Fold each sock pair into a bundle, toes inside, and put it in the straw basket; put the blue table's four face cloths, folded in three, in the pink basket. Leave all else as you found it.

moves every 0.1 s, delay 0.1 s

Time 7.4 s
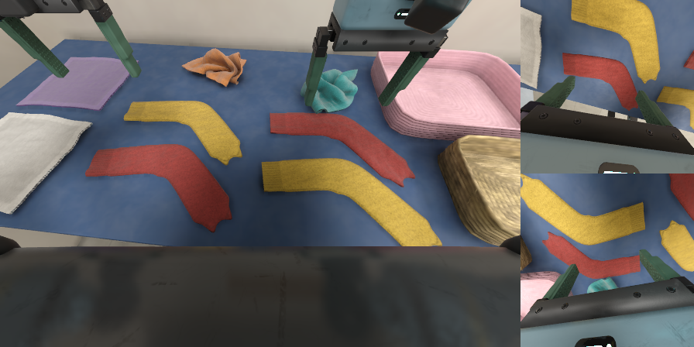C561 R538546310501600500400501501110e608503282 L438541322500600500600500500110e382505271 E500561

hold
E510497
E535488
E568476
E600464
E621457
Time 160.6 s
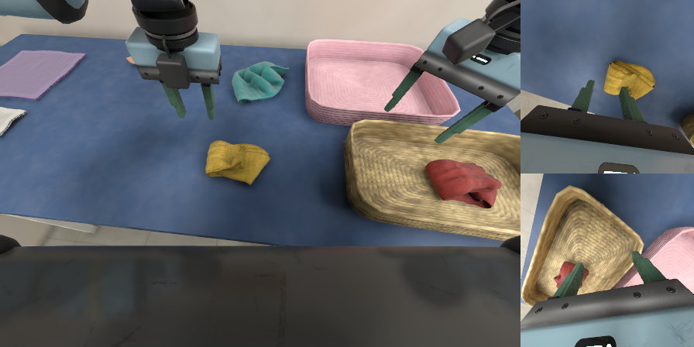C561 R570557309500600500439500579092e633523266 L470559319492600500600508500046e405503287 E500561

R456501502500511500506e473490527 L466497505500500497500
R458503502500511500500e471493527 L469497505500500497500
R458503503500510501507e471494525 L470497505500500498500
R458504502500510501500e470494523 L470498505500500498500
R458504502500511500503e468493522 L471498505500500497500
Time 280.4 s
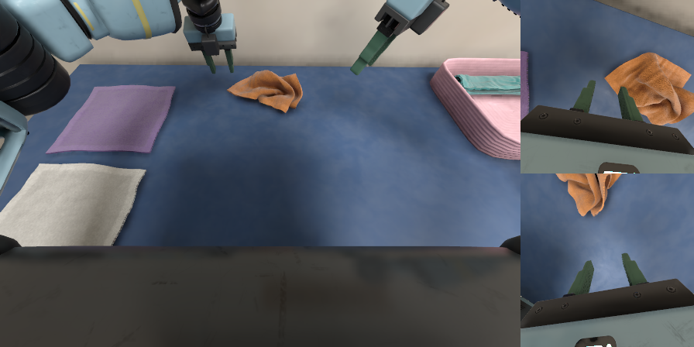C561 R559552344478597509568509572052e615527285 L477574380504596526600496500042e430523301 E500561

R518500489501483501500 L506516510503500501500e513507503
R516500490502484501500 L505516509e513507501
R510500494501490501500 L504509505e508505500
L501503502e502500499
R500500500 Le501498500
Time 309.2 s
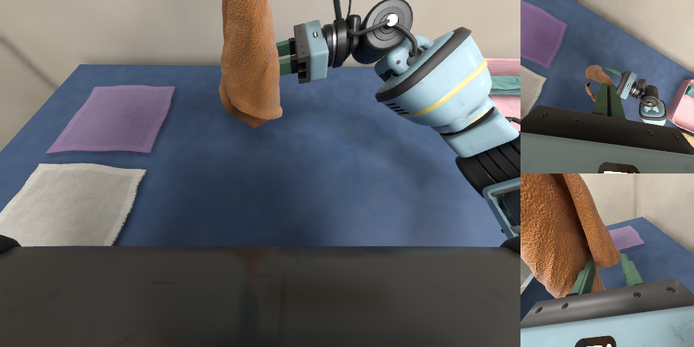C561 R500548339403524503503500600046e606560287 L499491329500591541598492519003e436476277 E500561

hold
hold
hold
hold
hold
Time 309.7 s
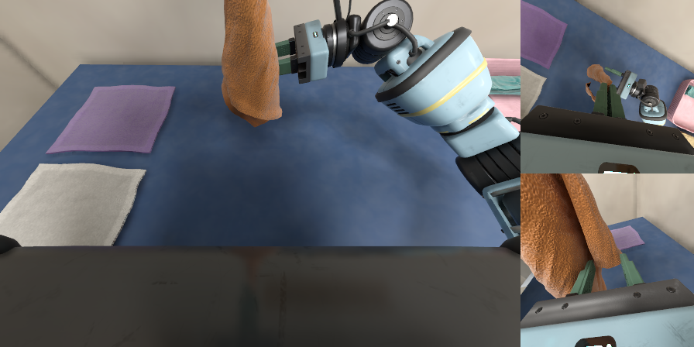C561 R500548339403524503503500600046e606560287 L499491329500591541598492519003e436476277 E500561

hold
hold
hold
hold
hold
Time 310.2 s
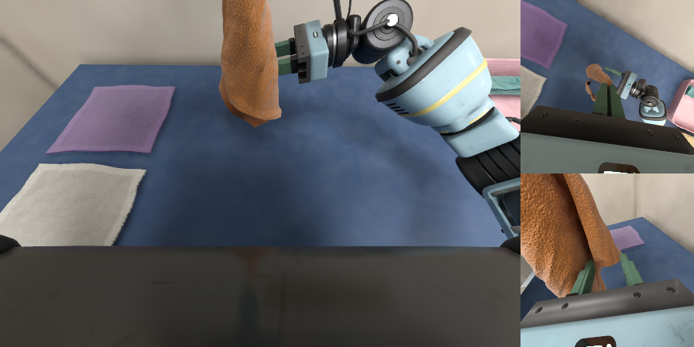C561 R500548339403524503503500600046e606560287 L499491329500591541598492519003e436476277 E500561

hold
R507498500
R514497500
R517497500
R516498499500499500500
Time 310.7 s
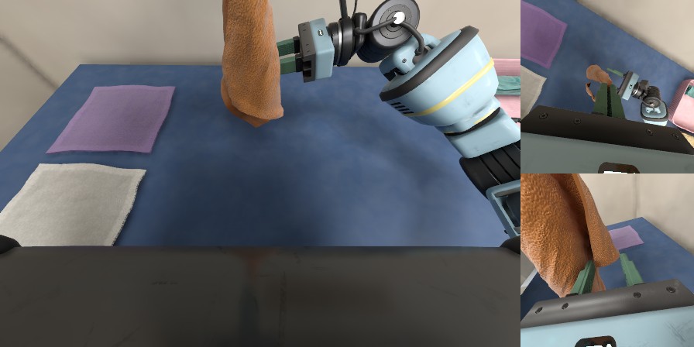C561 R503547339403524503504500600046e608560286 L499491329500591541598492519003e436476277 E500561

R515498498
R515498497
R515498494
R514498493
R508499495
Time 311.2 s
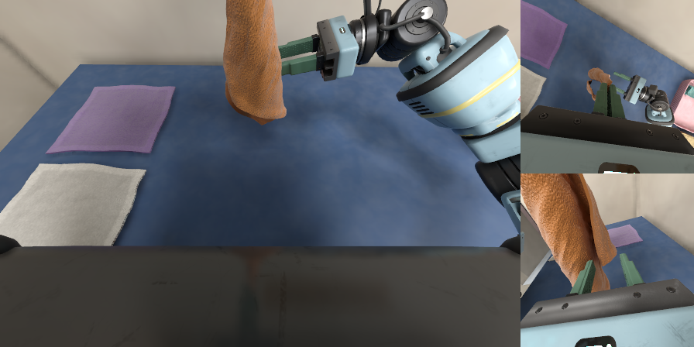C561 R511546337403524503503500600046e613560283 L499491329500591541598492519003e436476277 E500561

R503500498
hold
hold
hold
hold
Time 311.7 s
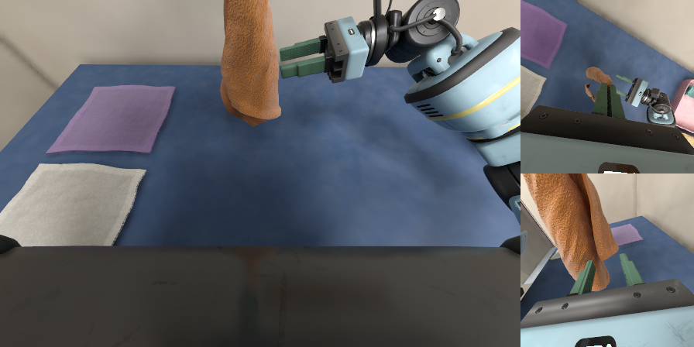C561 R513545336403524503503500600046e615560281 L499491329500591541598492519003e436476277 E500561

hold
hold
hold
hold
hold
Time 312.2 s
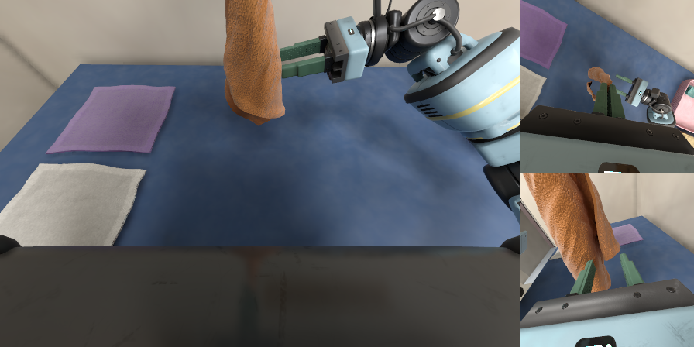C561 R513546336403524503503500600046e615560281 L499491329500591541598492519003e436476277 E500561

hold
hold
hold
hold
hold
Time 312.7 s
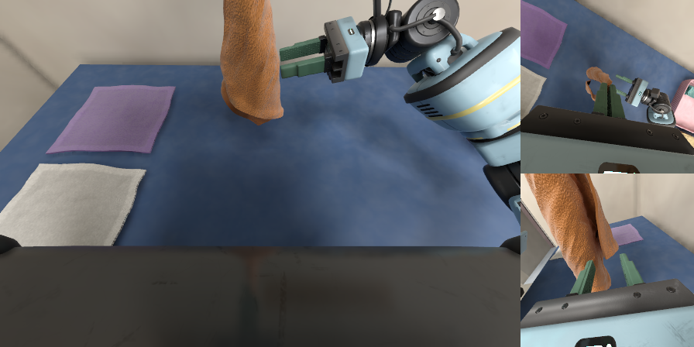C561 R513545336403524503503500600046e615560281 L499491329500591541598492519003e436476277 E500561

hold
hold
hold
hold
hold
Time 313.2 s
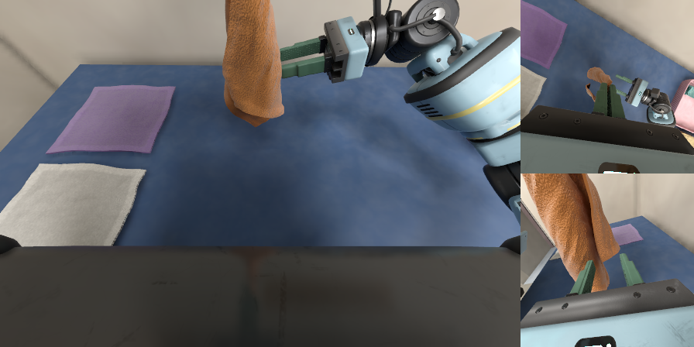C561 R513545336403524503503500600046e615560281 L499491329500591541598492519003e436476277 E500561

hold
hold
hold
hold
hold
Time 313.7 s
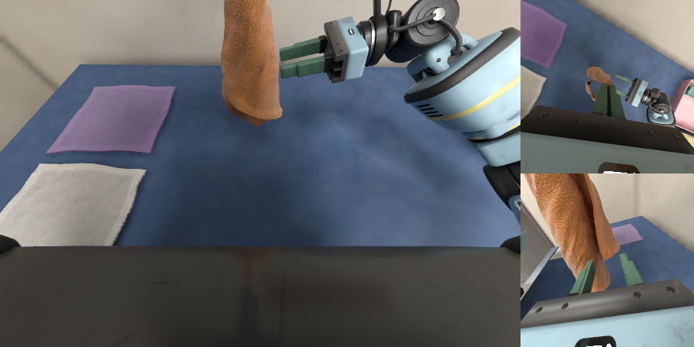C561 R513545336403524503503500600046e615560281 L499491329500591541598492519003e436476277 E500561

hold
hold
hold
R494500500
R488501500
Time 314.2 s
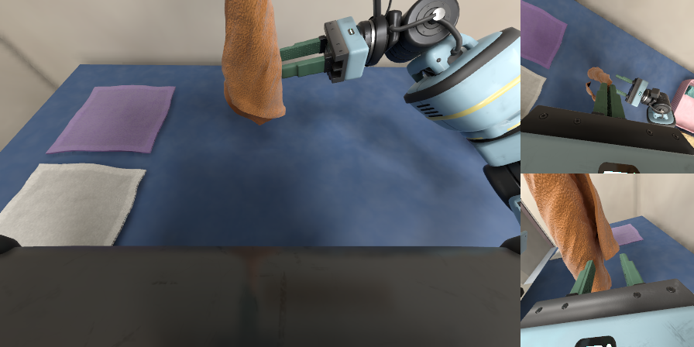C561 R513545336403524503503500600046e615560281 L499491329500591541598492519003e436476277 E500561

R485501500
R486501501
R487501502
R487502503
R487502504
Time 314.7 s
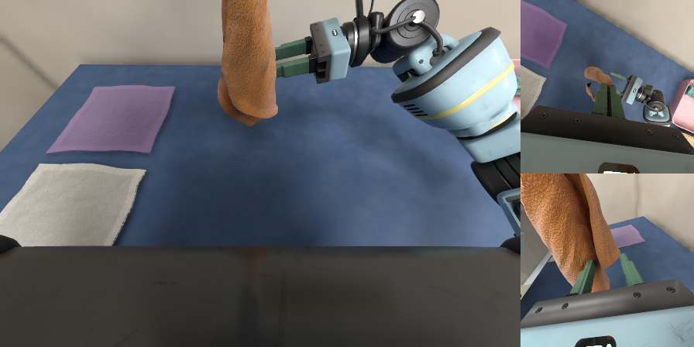C561 R506546337403524502503500600046e610560284 L499491329500591541598492519003e436476277 E500561

R487502504
R492502503
hold
hold
hold
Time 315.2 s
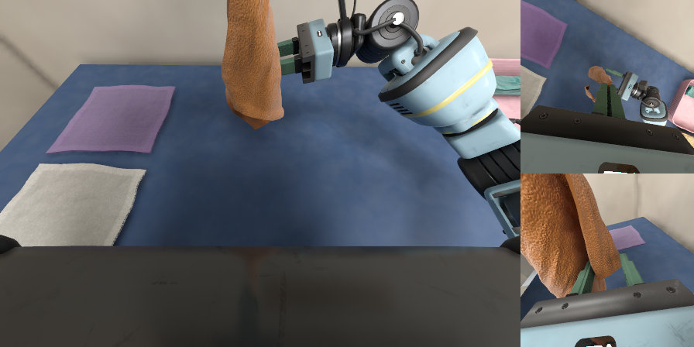C561 R501547338403524502503500600046e607560287 L499491329500591541598492519003e436476277 E500561

hold
hold
hold
hold
hold
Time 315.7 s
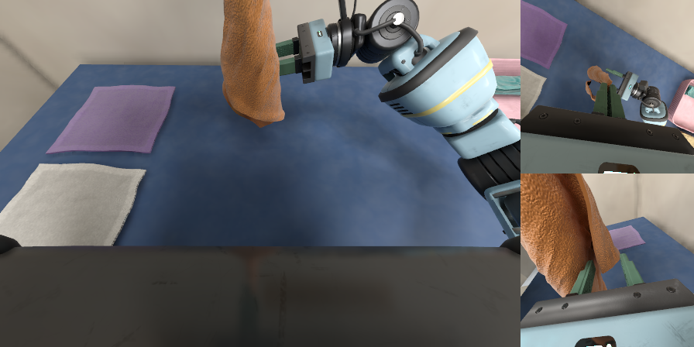C561 R501547338403524503503500600046e607560287 L499491329500591541598492519003e436476277 E500561

hold
hold
hold
hold
hold
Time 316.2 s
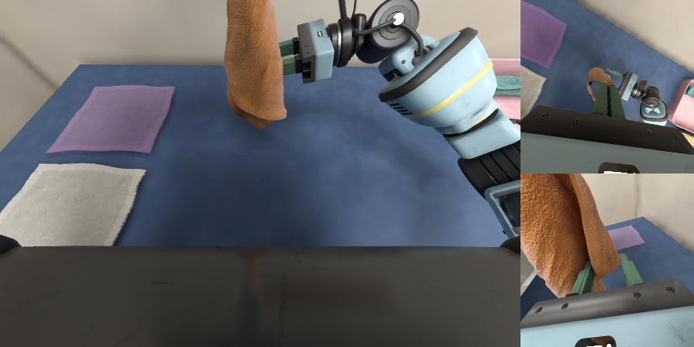C561 R501547338403524503503500600046e607560287 L499491329500591541598492519003e436476277 E500561

hold
hold
hold
hold
hold
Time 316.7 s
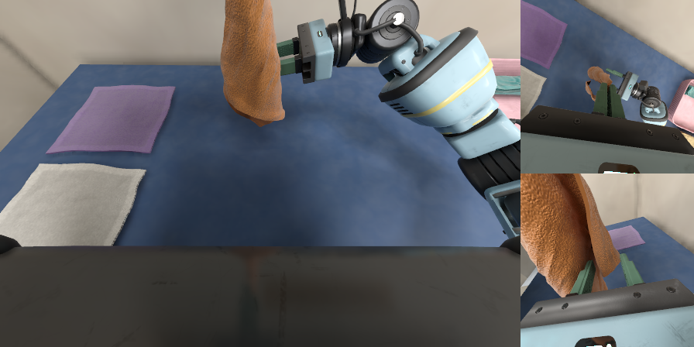C561 R501547338403524503503500600046e607560287 L499491329500591541598492519003e436476277 E500561

hold
hold
hold
hold
hold
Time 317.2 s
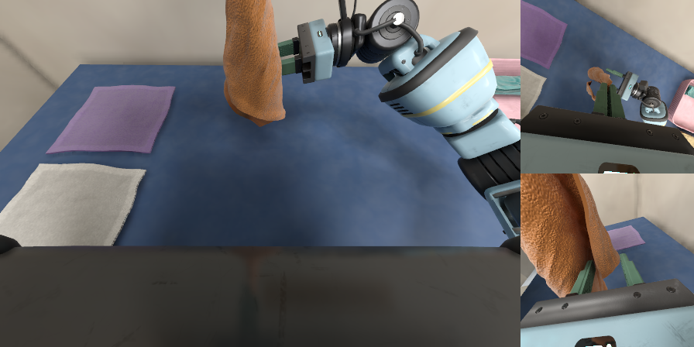C561 R501547338403524503503500600046e607560287 L499491329500591541598492519003e436476277 E500561

hold
hold
hold
hold
hold
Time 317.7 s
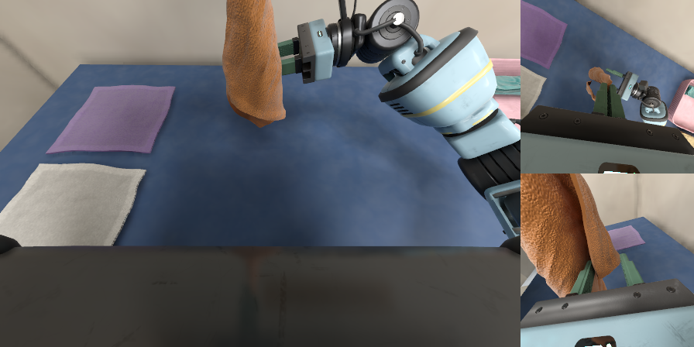C561 R501547338403524503503500600046e607560287 L499491329500591541598492519003e436476277 E500561

hold
hold
hold
hold
hold
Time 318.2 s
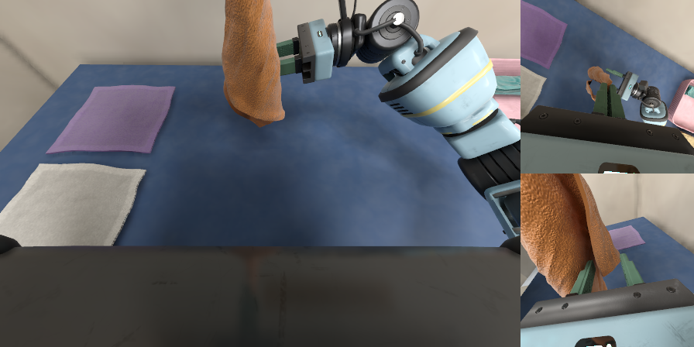C561 R501547338403524503503500600046e607560287 L499491329500591541598492519003e436476277 E500561

hold
hold
hold
hold
hold
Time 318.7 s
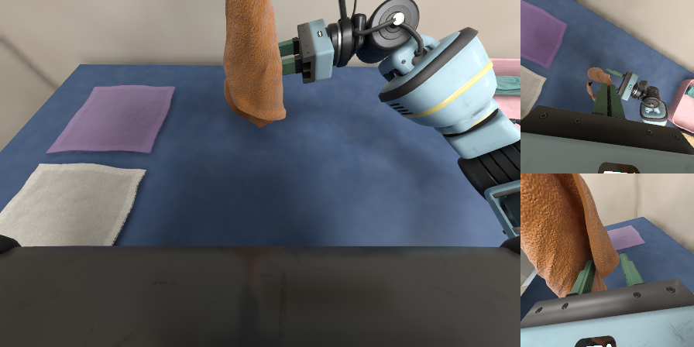C561 R501547338403524503503500600046e607560287 L499491329500591541598492519003e436476277 E500561

hold
hold
R500500500500500500490
hold
hold
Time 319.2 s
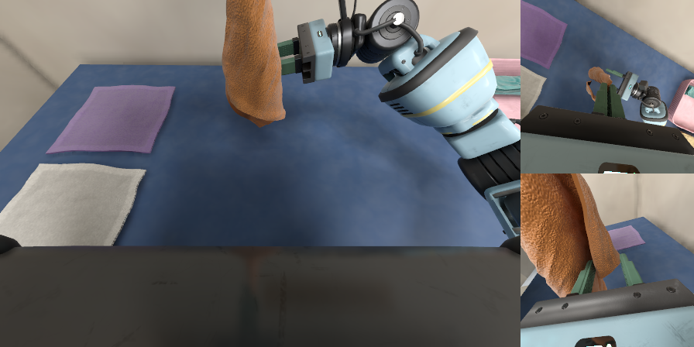C561 R501547338403524503503500600037e607560287 L499491329500591541598492519003e436476277 E500561

R500500499
R500500499500500500491
hold
R500500500500500500491
R500500499
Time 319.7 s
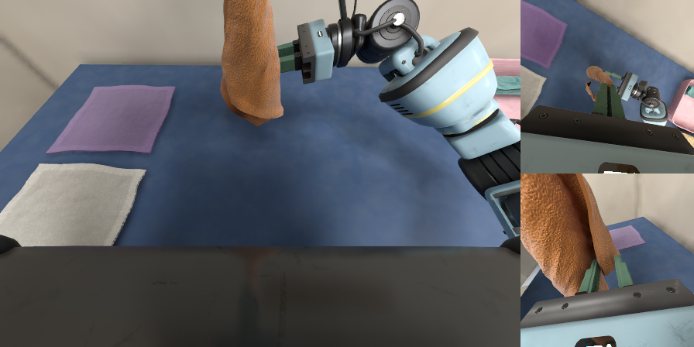C561 R501547338403524503503500600020e607560287 L499491329500591541598492519003e436476277 E500561

hold
hold
R500500500500500500491
R500501499
hold
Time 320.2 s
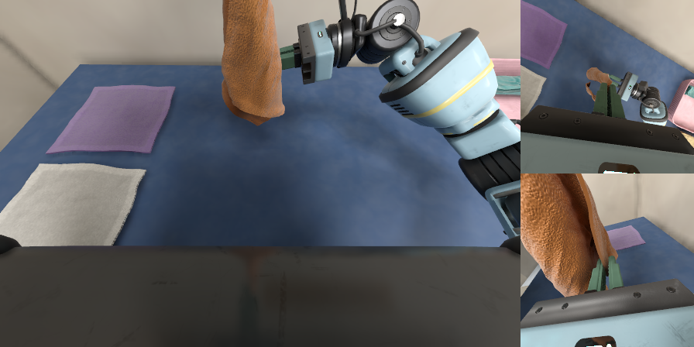C561 R501547338403524503503500600007e607560286 L499491329500591541598492519003e436476277 E500561

hold
R499499500500500500495
hold
R500500499
hold
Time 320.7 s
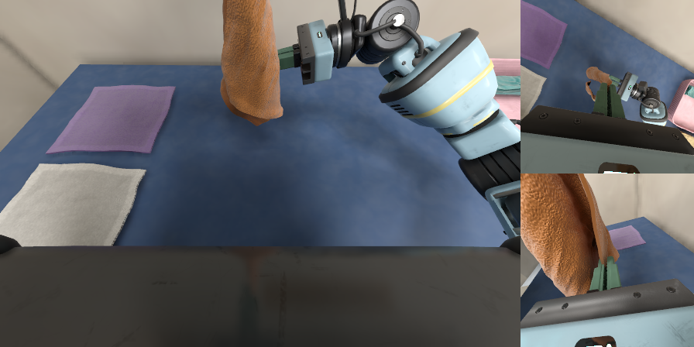C561 R501547337403524503503500600003e607560286 L499491329500591541598492519003e436476277 E500561

hold
hold
hold
hold
hold
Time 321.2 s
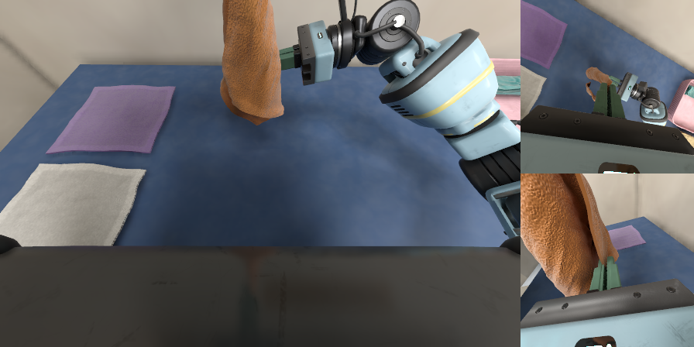C561 R501547337403524503503500600003e607560286 L499491329500591541598492519003e436476277 E500561

hold
hold
L499500500500500500500
R504498502501500497500 L495500500499506501500
R509496503501501494500e507485501 L491501500499512503500
R510495503501501493500e508482501 L489502500499515503500
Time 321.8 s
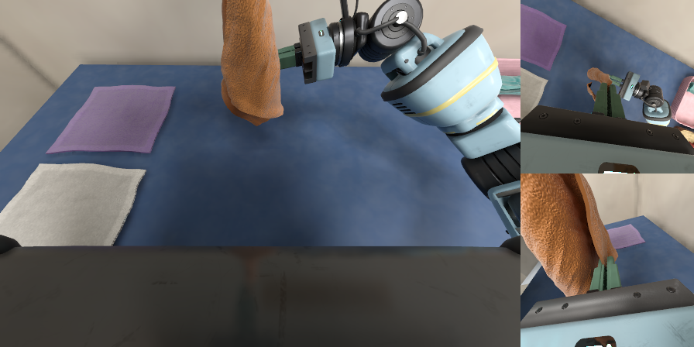C561 R502547338404527503503499600003e607559286 L497491330501592540599493513003e435477278 E500561

R510495503501501493500 L490502500499515503500
R510495504501501493500 L490502500499515503500e487502500
R510495503501500494500 L490502500499516503500
R510495502501500494500 L490501500499516503500
R509494503501501493500 L490502501499515503500
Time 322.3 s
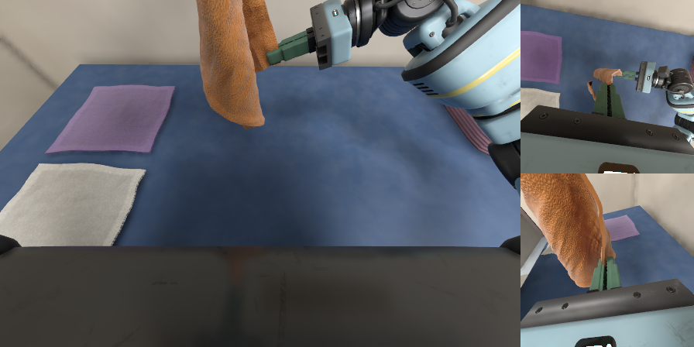C561 R508544339408538505504497600003e610551287 L492492330507592537599499485003e428478278 E500561

R509494504501501493500 L491503501500515503500
R509494503501501493500 L491503501500516503500
R509493502501500493500 L491503501500516503500
R509492502501500493500 L491503501500516503500
R508493502501501493500 L491504502500515503500
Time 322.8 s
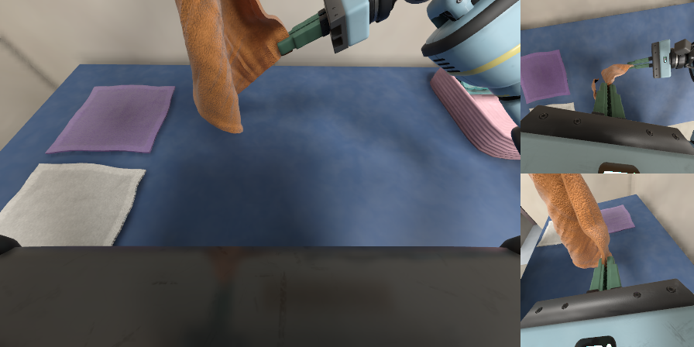C561 R513540341414550506504495600003e611544288 L487493330512593534590504457003e422482280 E500561

R508493502501501493500 L492504502500515502500
R508492502501501493500 L492504502501516502500e489505501
R507492502501501493500 L492505502501516502500
R507492501501500493500 L492505502501516502500
R508492501501500493500 L493505502501515502500
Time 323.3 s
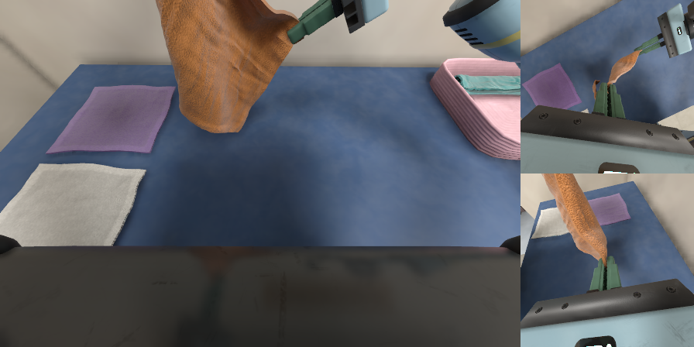C561 R517536342421561508505493600003e611536289 L482496331518593531574508433003e416486282 E500561

R508492501502501494500 L493505503502515502500
R507491501502501494500 L493505502502516502500
R506491501501501493500 L493506502501516502500
R506491501501500493500 L493506503501515502500
R506490501501500493500 L494506504502515501500
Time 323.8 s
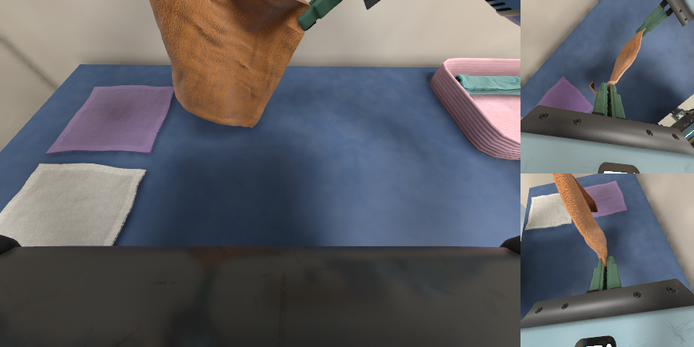C561 R521532342429570510505490599003e610530289 L478499333523593527551512415003e412491283 E500561

R506490501501501493500 L495506504503516501500e491507500
R505491500501501493500 L495506503503516501500
R505491499501500493500 L494506503503515501500
R505490499501500493500 L495507504503515501500
R505489500501501493500 L495507504503515501500
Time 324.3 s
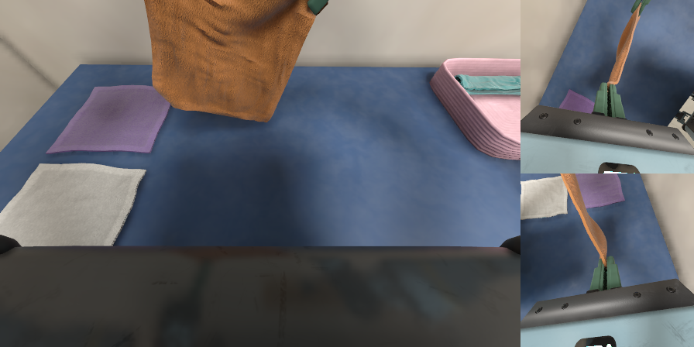C561 R524526342439578512504488599003e607522290 L475502335529592525525518405003e407495284 E500561

R505488500502501493500 L495508505503515501500
R504487499502501493500 L495509505502513500500
R503485498502501491500 L496511506500508498500
R504482498502501489500 L496513508498504496500
R504479498502501488500 L495515509497502495500
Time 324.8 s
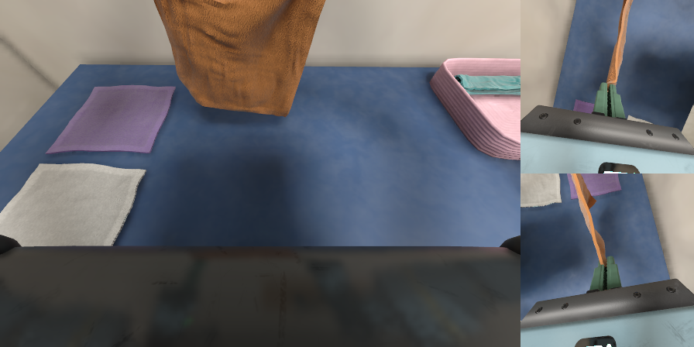C561 R526519342451586515504485599003e603514290 L473507337535591520504520402003e404501286 E500561

R503479498501501489500 L496515509497501495500
R502487498501500493500 L498510505
R501495499501500497500
hold
hold
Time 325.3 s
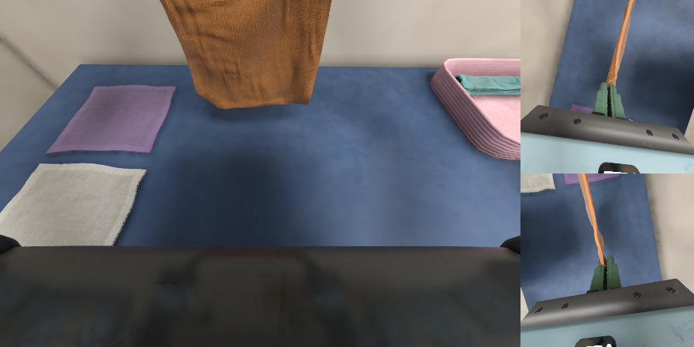C561 R528512341463591517503483599003e596505290 L472512340540590517504517402003e402506287 E500561

hold
hold
hold
hold
hold
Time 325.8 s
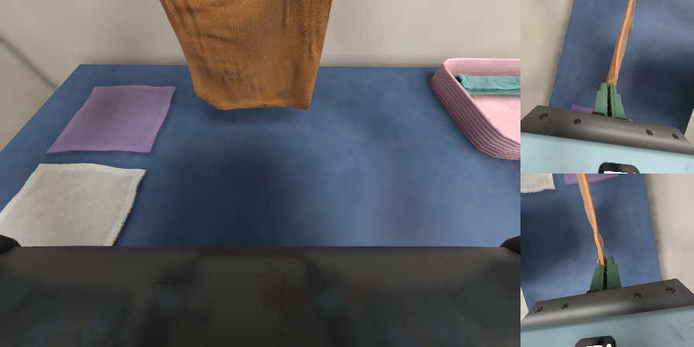C561 R528512341463591517503483599003e596505290 L472512340540590517504517402003e402506287 E500561

hold
hold
hold
hold
hold
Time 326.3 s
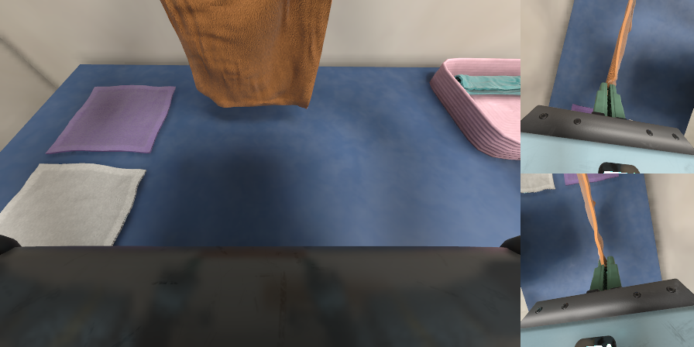C561 R528512341463591517503483599003e596505290 L472512340540590517504517402003e402506287 E500561

hold
hold
hold
hold
hold
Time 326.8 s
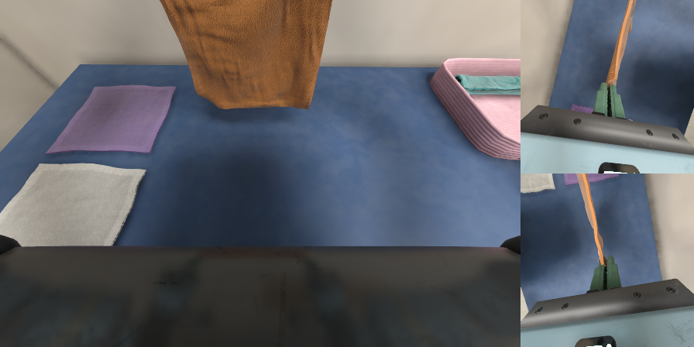C561 R528512341463591517503483599003e596505290 L472512340540590517504517402003e402506287 E500561

hold
hold
hold
hold
hold
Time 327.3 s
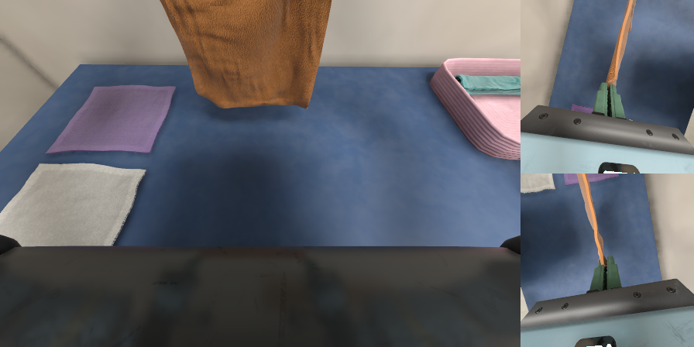C561 R528512341463591517503483599003e596505290 L472512340540590517504517402003e402506287 E500561

R500501502 L500500502
R500504510503500500500 L500504510503500501500e501499500
R500508518506501500500 L499508518506499502500e501501501
R500510522507501500500 L499509522507498502500e502502502
R500510523507502500500 L499510523506499502500e504502503
R500511523506501500500 L500511522506499501500
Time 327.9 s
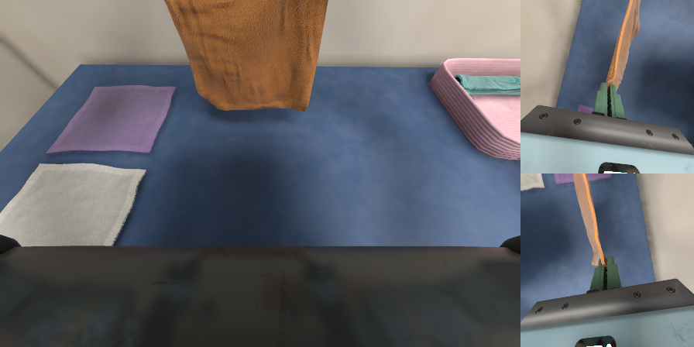C561 R528515347463590523504477597003e596506290 L472515347538589524505523403003e403506288 E500561

R500511522506501501500 L500512522505499501500
R500512523505501501500 L499512523505499501500
R501513524504501500500 L500512524504499500500
R500513522504501500500 L499513522504499500500
R499513519504501500500 L499515519504499500500
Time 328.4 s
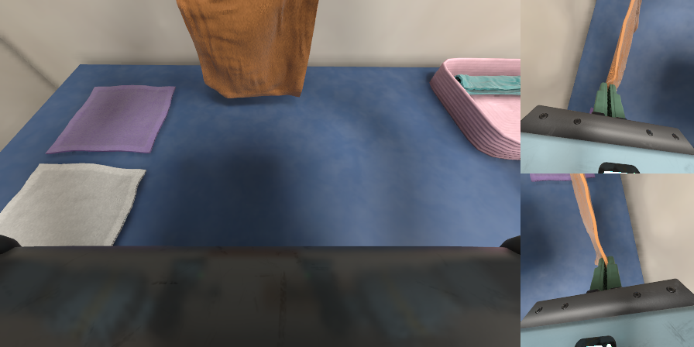C561 R528521360463587531506468595003e594510293 L472521359537587532507532405003e406509290 E500561

R500515512 L500515512
R500516505 L500516506
R501517498 L500517498
R501519491498499500500 L500519491498501500500
R501519486497499500500 L500520485497501500500e488506496
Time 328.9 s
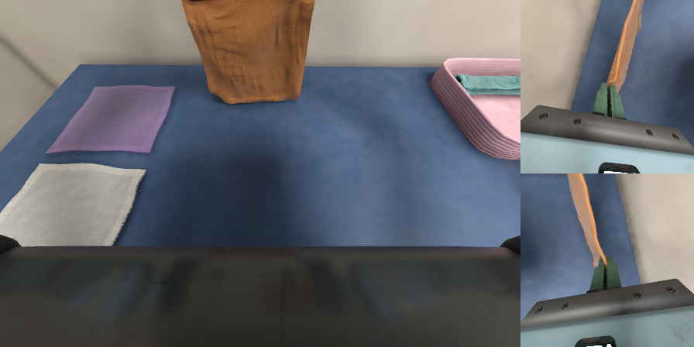C561 R527530365463586535506465594003e594515294 L472530364537586535508535407003e405515292 E500561

R500520484497499500500e514508496 L499520484497501501500
R500519484497500500500 L499519483497501501500
R500517484497500500500 L500518484497500501500
R501518484497500499500 L500518484497500501500
R501516484498500499500 L500516484
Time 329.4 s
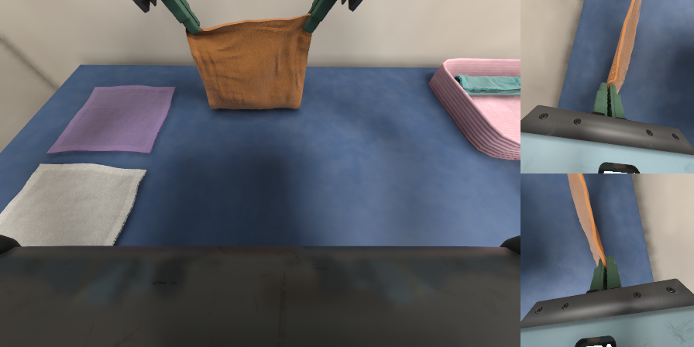C561 R528541357463588530505470595003e601520292 L472541356536588530506530405003e399519289 E500561

R501516483498499499500 L500516483498501501500
R500516482498499499500 L500516482498501501500
R500515482498500499500 L500515482498500501500
R500515482498500499500 L500515482498500501500
R501515482498500499500 L500515482497500502500
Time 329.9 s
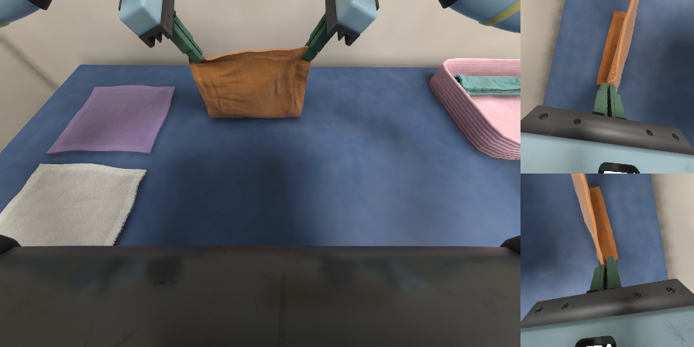C561 R528549348465590526504474596003e606524290 L472549347535590527505527404003e394523287 E500561

R500515482498500499500 L500515482
R501515482498499499500 L500515482498501501500
R500515482498499498500 L500516483498501501500
R500515483498500498500 L500516483498500502500
R501515483499500498500 L500515482499500502500
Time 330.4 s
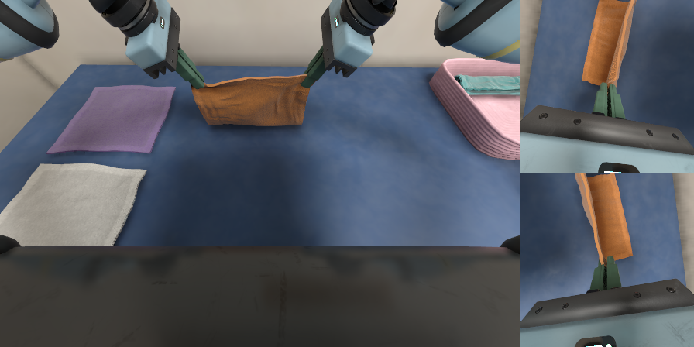C561 R528558338467591523503477597003e610527288 L472558338533591523504523403003e390526285 E500561

R501515482499500498500e507503496 L500515482499500502500
R500515482e506501496 L500515482498500502500e495500496
R500515482498500499500 L500515482498500502500
R500514482498500498500 L500513482499501502500
R500515482498500498500 L500516482498501502500
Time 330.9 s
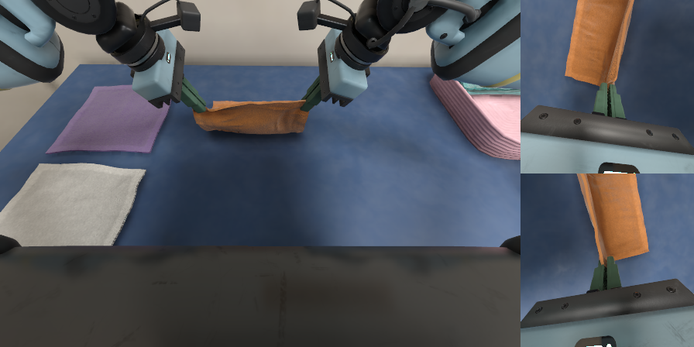C561 R528565328470593522503478598003e614529286 L472565328530593522504522402003e387528282 E500561

R500514482497500498500 L500515482497500502500
R501515481496499497500 L500514481496500503500
R501514481496499497500 L500514481496500503500
R500514481497500498500 L500514481496501503500
R500513482497500498500 L500513482496501502500
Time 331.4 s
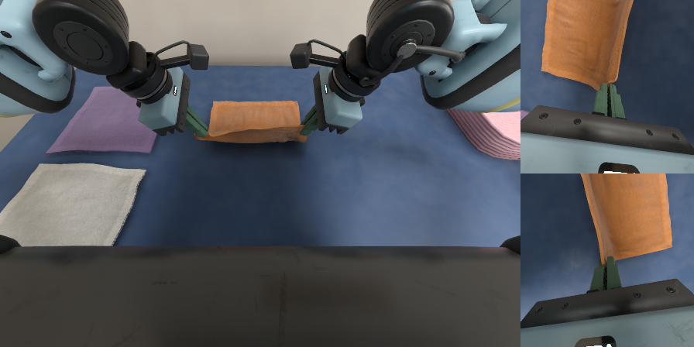C561 R528573318474595517501483599003e615532286 L472573318526595517503517401003e385530282 E500561

R500508488 L500507488
L500502496499500501500
R500500500499500500500 L500500500
hold
hold
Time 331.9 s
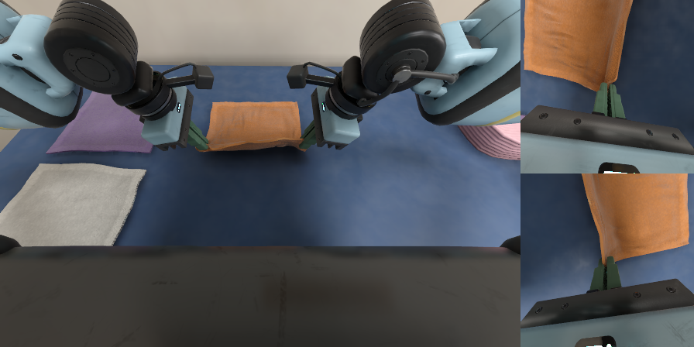C561 R528577313476596514501486599003e615533286 L472577313524596514502514401003e385532282 E500561

R500500500 L499501500499500500500
R500504500496499499500 L498504501496500500500
R500508500493499499500 L497508501493501501500
R500509501491499499500 L496508502491501501500
R500506502491499499500 L497506503491501501500
